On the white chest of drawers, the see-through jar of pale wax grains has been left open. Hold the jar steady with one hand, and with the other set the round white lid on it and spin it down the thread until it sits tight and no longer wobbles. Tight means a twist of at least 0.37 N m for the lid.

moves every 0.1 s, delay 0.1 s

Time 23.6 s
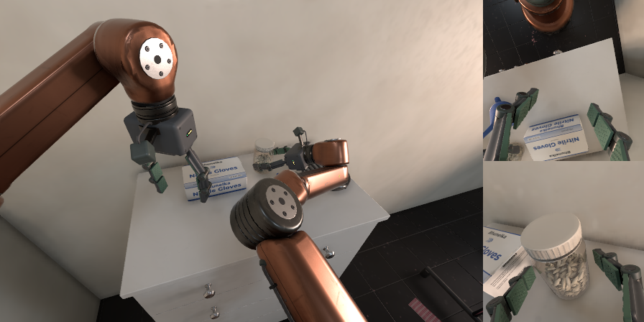C539 R526621409430550551559500581104e513573309 L470580329502600505403500526091e415554269

R534475474
R533475474
R531477476
R526481480
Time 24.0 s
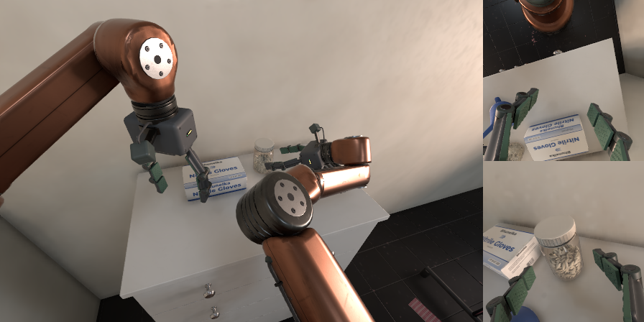C539 R537613401430550552560500580104e517568308 L470580329502600505403500526091e415554270

R519486486
R511491492
R505495496e505493498
Re503496499
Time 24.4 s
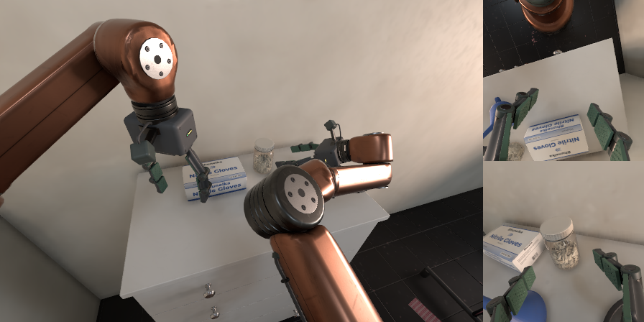C539 R543608396430550552559500580104e519565307 L470580329502600505403500526091e415554270

hold
hold
hold
hold
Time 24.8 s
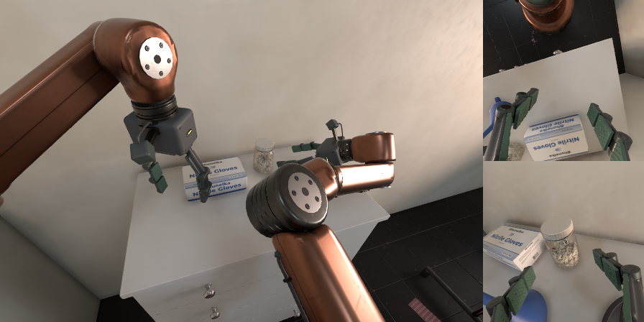C539 R544608396430550551559500581104e520564307 L470580329502600505403500526091e415554270

hold
hold
hold
hold
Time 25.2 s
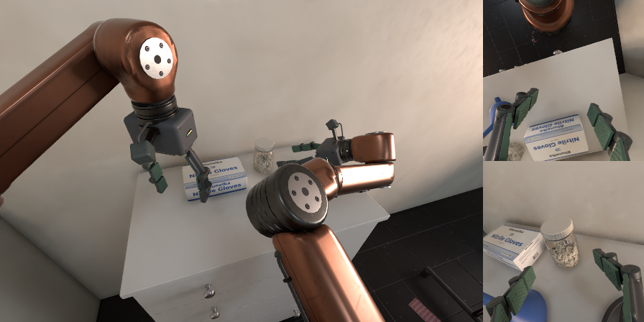C539 R544608396430550551559500581104e520564307 L470580329502600505403500526091e415554270

hold
hold
hold
hold
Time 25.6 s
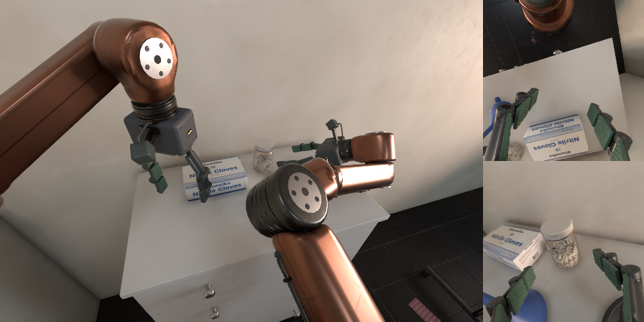C539 R544608396430550551559500581104e520564307 L470580329502600505403500526091e415554270

done
